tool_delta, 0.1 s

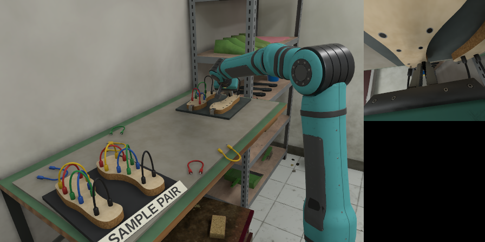R 219 431 1326, 28 70 66, -92 1 38, 10. Camera 490, -2 39 92, 100 6 0

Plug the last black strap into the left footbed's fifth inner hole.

R502500503500500500491
